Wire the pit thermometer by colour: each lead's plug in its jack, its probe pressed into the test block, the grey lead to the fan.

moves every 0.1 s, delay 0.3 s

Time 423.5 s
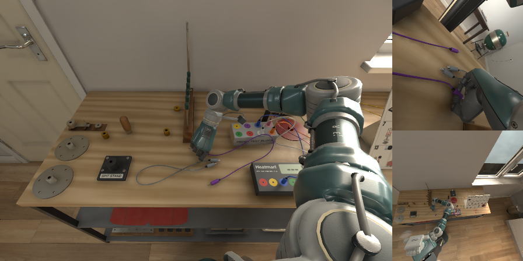C550 R500650347475597507473500404002t519534606i519557607m506545563r490543556l478542551e571566323

hold
Rt501507498i501492496
Rt500505498i500494497
Rt500502499i500497499
Rt500500499i501500500
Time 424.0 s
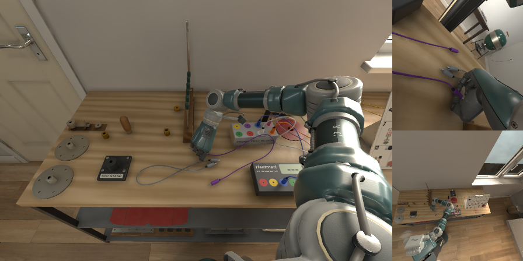C550 R500650347475597507473500404001t519534607i519557607m506545563r490543556l478542551e571565323

R499499499t500499500i500501500
Rt500498500i500502500
Rt500497500i500502499
Rt500495500i500505500m500500501
Rt499493500i499509500m500499505r500499502l500499501
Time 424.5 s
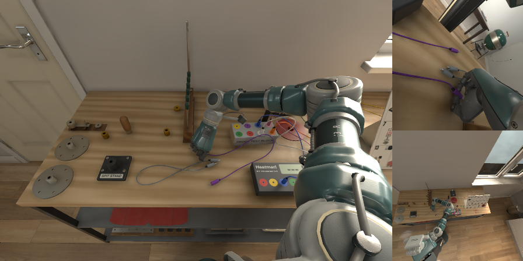C550 R500650347475597507473500404003t519533606i519558608m506545563r490543556l478542551e571565323

Rt499495500m500498507r500498506l501498505
Rt499498500m500498508r500498504l500498504
Ri499502500m500500506r500498506l501498506
Rm500501504r500499505
Rr500499505l501500504
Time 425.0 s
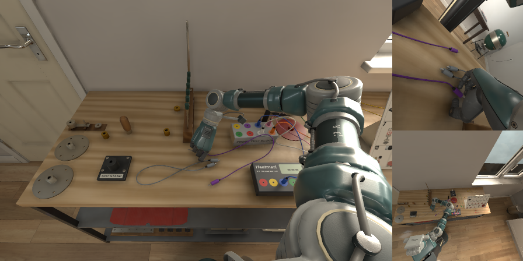C550 R500650347475597507473500404015t518525606i518567608m506543568r490542559l478540553e571565323

Rm500500502r500500502l500500502
Rm500500501r500500501
R501497498r500500501l500500501
R501494497500501499500
R500490496500503498500
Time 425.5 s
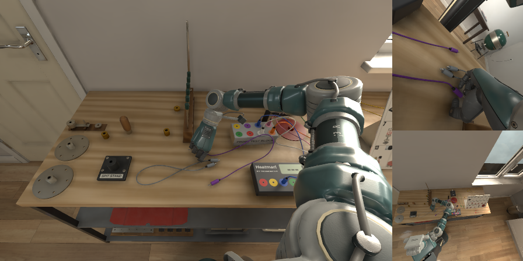C550 R500650347475597507473500404015t517526606i517568608m506543574r490540565l479539559e571565323

R498487495499506497500
R495484494498510496500
R493482492498514495500
R490480490497518493500
R488477489496522492500
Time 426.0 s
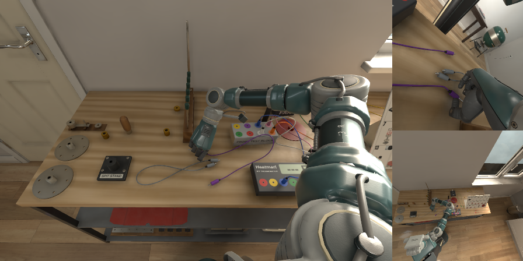C550 R499645346479598508465500406015t517526606i517568608m506544574r490540566l479539560e573563322

R484476487494525491500e503489499
R480476487493528491500e500487501
R477477486491529491500
R477477487490530492500
R478478487489530493500
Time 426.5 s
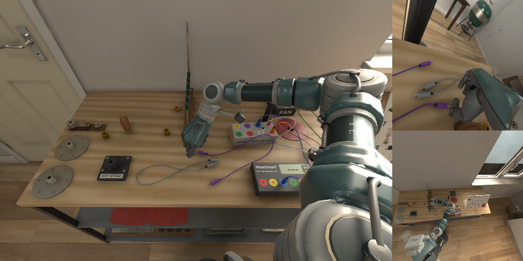C550 R494635341494600505436500423015t517526606i517568608m506544574r490540566l479539560e576560321

R479479487489529494500
R481482488490525495500
R484484490491522497500
R487487491493518498500
R490489493494515499500e501494499
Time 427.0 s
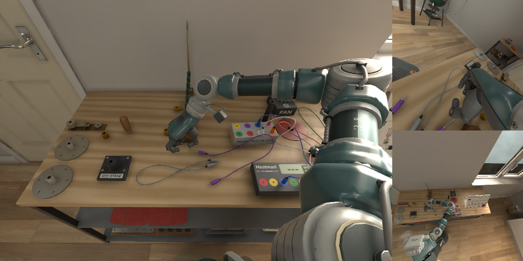C550 R484624335505599487407500463015t517526606i517568608m506544574r490540566l479539560e575555321

R493493494496510499500
R495495496497507500500
R497498497
hold
R499499498500500500500
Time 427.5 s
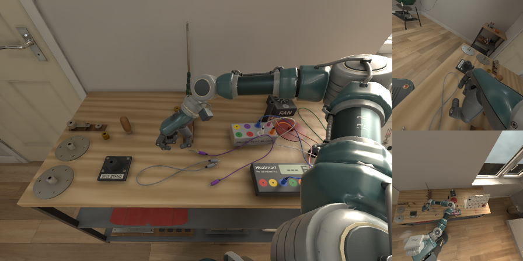C550 R478620331503597475401500489015t517526606i517568608m506544574r490540566l479539560e575553321

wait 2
B500501498
B498503491
B496506479
B494510465
B492514452
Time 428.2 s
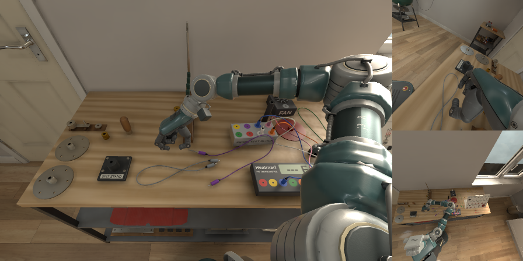C550 R478619331503597474400500490015t517526606i517568608m506544574r490540566l479539560e575553321

B491517441
B489520432
B488522425
B487524421
B488524418
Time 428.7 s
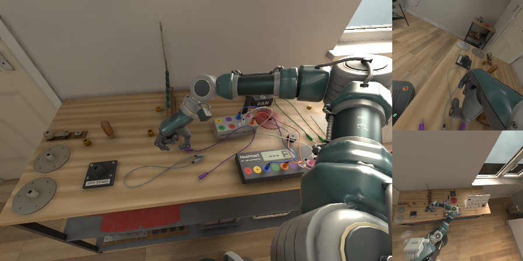C550 R478619331503597474400500490015t517526606i517568608m506544574r490540566l479539560e573553324

B488525417
B488524418
B488523423
B489521429
B490518437
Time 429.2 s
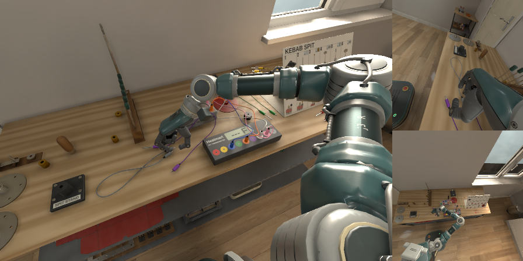C550 R478619331503597474400500490015t517526606i517568608m506544574r490540566l479539560e573553325

B492515446
B493512458
B495509470
B497505484
hold
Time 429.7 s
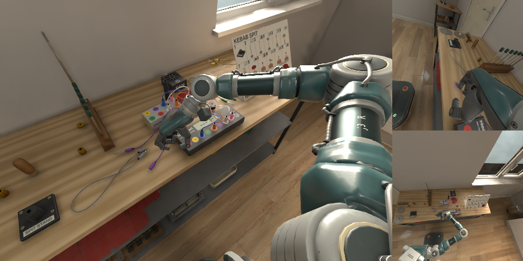C550 R478619331502597474400500490015t517526606i517568608m506544574r490540566l479539560e574553323

hold
hold
hold
hold
R493502498499502500500
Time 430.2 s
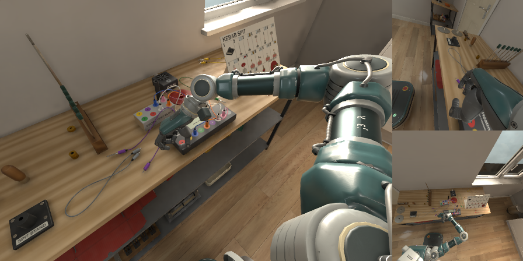C550 R478619331503597474400500490015t517526606i517568608m506544574r490540566l479539560e575553321

R486505500498505500500
R479511502497509500500
R475517505495512500500
R472525507494515500500
R469530509493517500500
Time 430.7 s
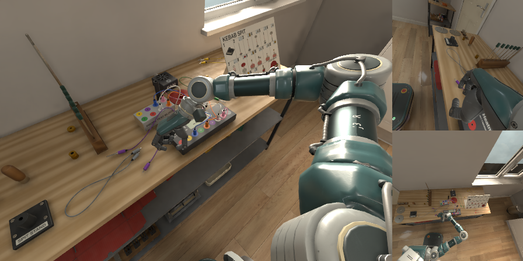C550 R474621331501596472400500495015t517526606i517568608m506544574r490540566l479539560e573553323

R470531508494517501500e474513511
R472530507495515501500e476513509
R479525505496511501500e482512506
R486521503497508501500e486512504
R494514501e492509502
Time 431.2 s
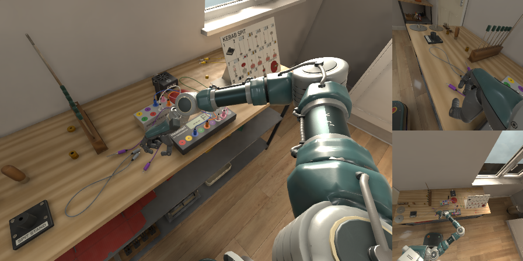C550 R459636335491592461403500523015t517526606i517568608m506544574r490540566l479539560e560559329

R498508499
R500503499
hold
hold
hold
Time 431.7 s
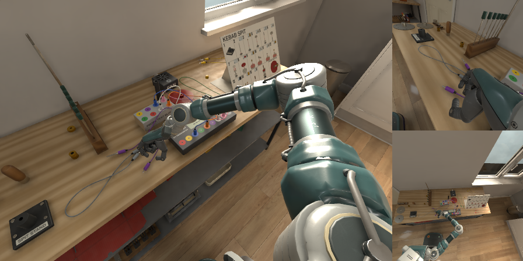C550 R455642336488591459405500530015t517526606i517568608m506544574r490540566l479539560e556563330

R497500496500502500500
R494501494500503500500
R491503492501505500500
R489505491501507500500
R489507491501508500500
R491507492500506500500
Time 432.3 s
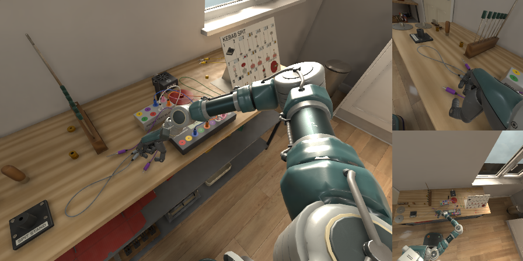C550 R453643335486591460405500532015t517526606i517568608m506544574r490540566l479539560e555562331

R494506494500504500500
R497505496
hold
hold
hold
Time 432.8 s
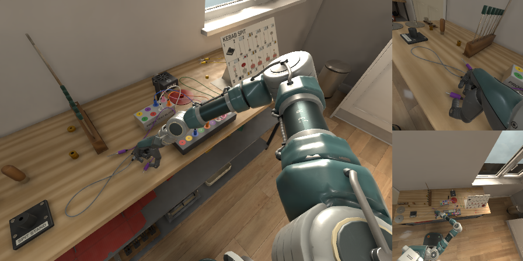C550 R449646333482591462409500542015t517526606i517568608m506544574r490540566l479539560e549558333

hold
R500501498
R500502498
R500504498
R499505498
R499506498
R499506499
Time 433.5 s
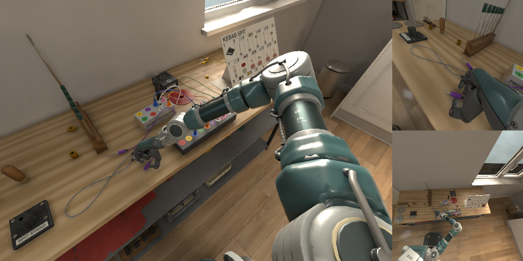C550 R449647332482591462409500542015t517526606i517568608m506544574r490540566l479539560e548558333

R500506499
R500506498
R500505498
R500499498
R500499498
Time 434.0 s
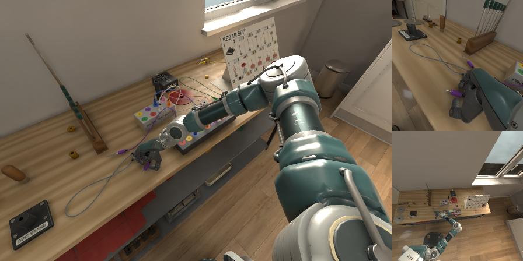C550 R449650333482591462409500542015t517526606i517568608m506544574r490540566l479539560e548560333

Rt499500500
hold
hold
hold
hold
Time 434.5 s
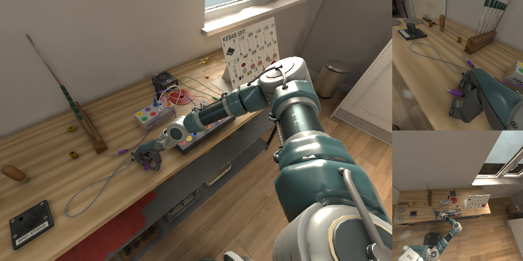C550 R449651332482591462409500542015t517526606i517568608m506544574r490540566l479539560e548561333

R499500498
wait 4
Rt500502500i500497500
Rt500505500i500495500
hold
R500501498i500495500
Rt500502500i500495500
R500500498
Rt500502500i500495500
Rt500503500i500495500
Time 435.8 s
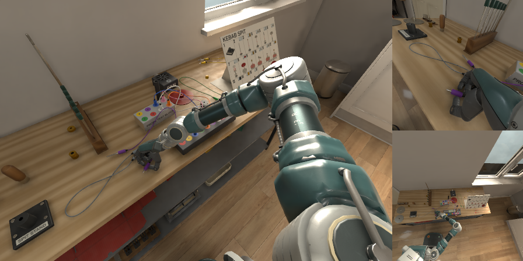C550 R449651332482591462409500542008t517530606i518564608m506544574r490540566l479539560e547561333

hold
Ri500500501
Rt501504498i501495497m500500499r500500499l500500499
Rt501510495i502490494m500500497r500500497l501500497
Rt502514492i503486491
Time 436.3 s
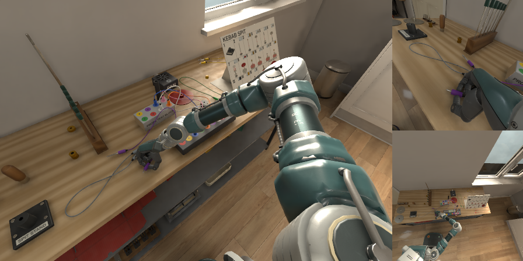C550 R449651332482591462409500542003t517533606i518558608m506544574r490540566l479539560e547561333

Rt501509496i502491495m500500497r500500497
Rt500504498i501495498m500500497r500500497l501501497
Rm500500497
Rm500500497r500500497
Ri501495497m500500497r500500497l500500498
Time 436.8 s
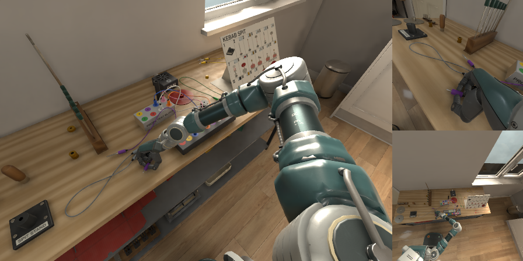C550 R449651332482591462409500542001t518534606i519557607m506544570r490540563l479539556e547561333

R500498499501501501500
R500494499501502501500m500500497r500501497l500500498
R500489501503503502500e502491500
R500485502504504503500e504485500
R502482502505504504500t501504498m500501498r499501499l500501499e508487499
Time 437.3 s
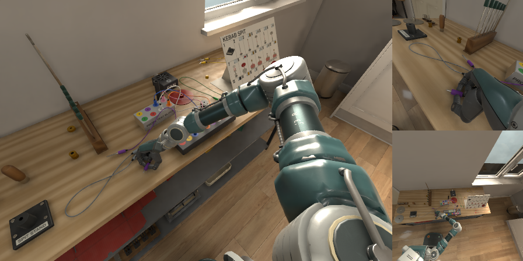C550 R449650333481591463410499543001t518534606i519557607m506544566r490540559l479540553e547559333

R503475503506505504500
R504468507508507505500
R507460513512509506500r500501499l500501499
R508453518514510507500
R508457518514509505500t500505497r500502499
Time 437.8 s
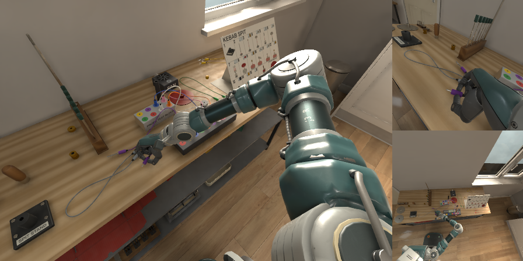C550 R450642335474592471413491549001t518534606i519557607m506545563r490541557l479541552e553556332

R508465516511507503500t500504497
R507473513509505501500t500504498
R507474513509505501500
R508474513509505501500
R509474513508506501500
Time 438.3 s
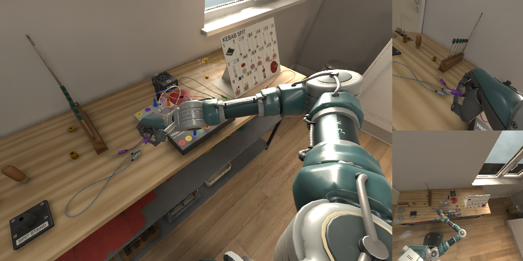C550 R454622345464593495423473557001t518535605i519557607m506545563r490543556l478542551e569562325

R509474514508506500500
R508475514508505499500e508492496
R509476515508505498500e506490497
R511477516508506498500e507490496
R512478515508506498500
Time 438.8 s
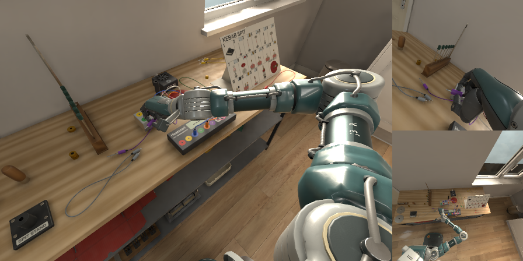C550 R458609353463592512428464560001t518535606i519557607m506545563r490543556l478542551e575560322

R512477515508506497500
R518475521509507495500
R525471529511510493500
R532473533512511490500
R536477534511511488500
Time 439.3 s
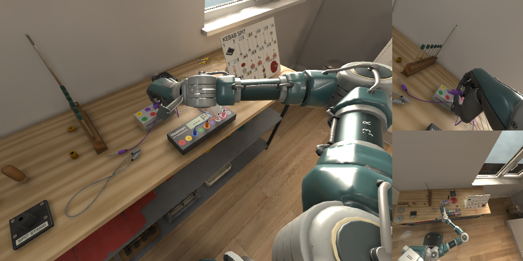C550 R465596363471591530433458561001t518535606i519557607m506545563r490543556l478542551e578555319

R538486531509511485500
R539496527508511483500e505495496
R540508521507511480500t501505497i501493496e504496497
R541518516506510479500t501504498i501494497e502500498
R539527510505509477500e500504500
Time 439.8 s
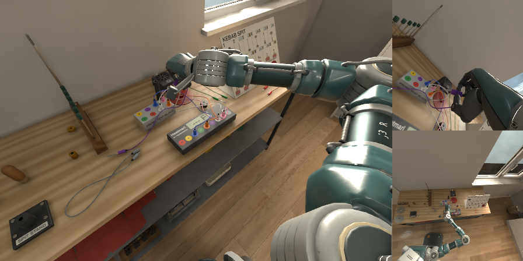C550 R483587379495588548436460566001t518535606i519557607m506545563r490543556l478542551e581552317

R536534506505508476500e498506502
R531539501504507476500e493505505
R527543497502505477500t500504498e494508506
R523543495502504480500e492510506
R520544495501503483500e491513506
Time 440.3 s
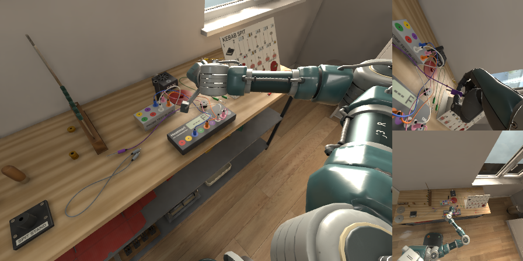C550 R504599386535577553436479573001t518534606i519557607m506545563r490543556l478542551e582553316

R515540497501502486500e490511507
R511536498500501489500e489509507
R506529499501500493500
R504524499500500497500
R502518500500500499500
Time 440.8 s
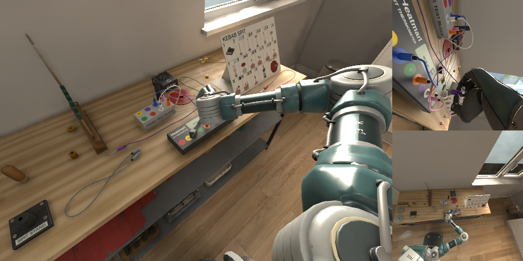C550 R516621385560561552436498577001t518534606i519557607m506545563r490543556l478542551e576558320

R502513500
R501509500
R500505499
R499502499
hold
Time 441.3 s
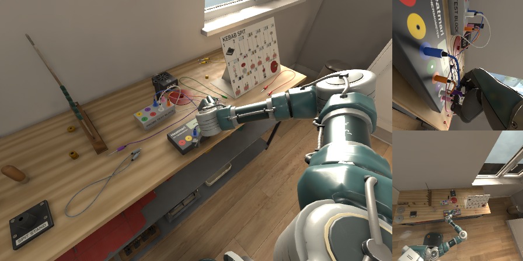C550 R517630385562559552436500577001t518534606i519557607m506545563r490543556l478542551e574561322

hold
R500499499
hold
R500499500
R501499502
R501499503
R501501503
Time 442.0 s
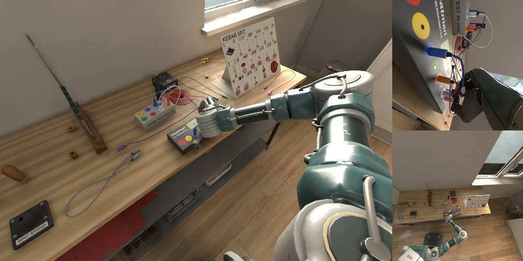C550 R517631385562559552436500577001t518534606i519557607m506545563r490543556l478542551e574562322

R500504501
R499505499
R500503498
R500501498
hold
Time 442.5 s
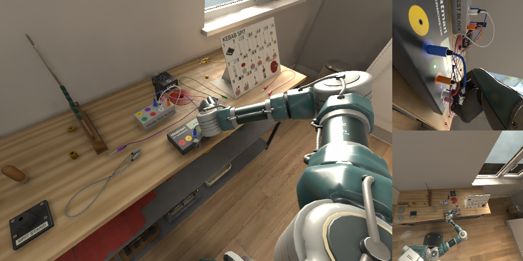C550 R518632387562559552436500577001t518534606i519557607m506545563r490543556l478542551e574562322

hold
hold
R499491499
R499482498
R499474495
R500472490
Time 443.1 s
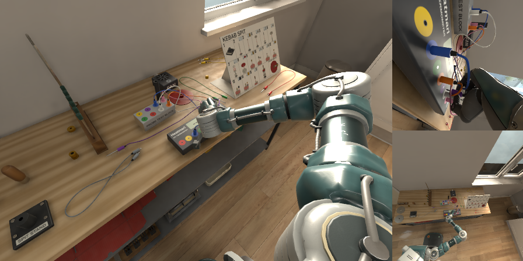C550 R517632387562559552436500577001t518534606i519557607m506545563r490543556l478542551e574562322

R505478484
R510488477e515494490
R513501476t501505498
R512509479t501504498
R508517486
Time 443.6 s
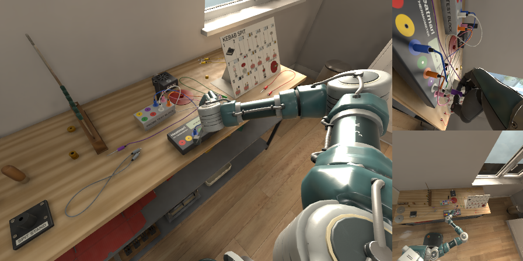C550 R519622381562559552436500577001t518534606i519557607m506545563r490543556l478542551e579559318

R504521493
R500521499
R498517502
R494509507
R491503510t500506497i501492497
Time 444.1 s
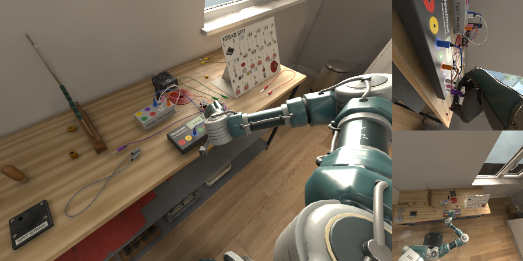C550 R523629376562559552436500577001t519534606i519557607m506545563r490543556l478542551e582560316

R491499512
R492499510
R493499510
R492499509
R493499507
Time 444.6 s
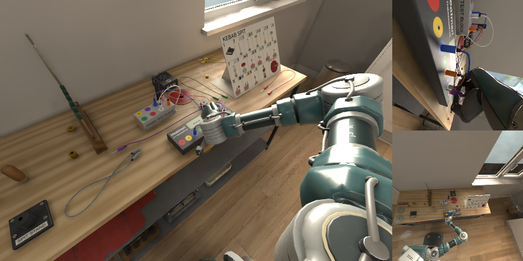C550 R520632380562559552436500577001t518534606i519557608m506545563r490543556l478542551e577562319

R495499505e494497504
hold
R499499500
hold
hold
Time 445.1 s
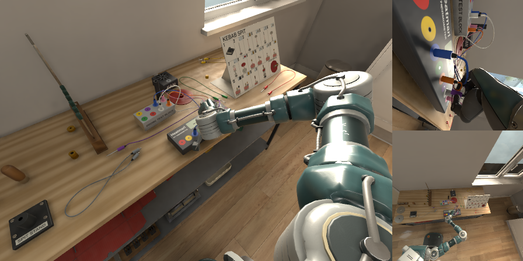C550 R517632384562559552436500577001t518534606i519556608m506545563r490543556l478542551e574562322

R500499499
R499500500
R498501500
R497502500
R498503499
hold
R499502498
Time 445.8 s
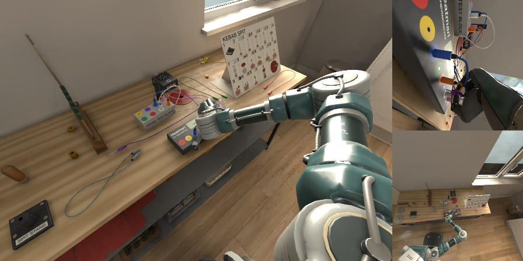C550 R517633385562559552436500577001t518534606i519556608m506545563r490543556l478542551e573562322

R499501498
R499502498
hold
R500499499t501508497i501491496
Rt501509496i501491495
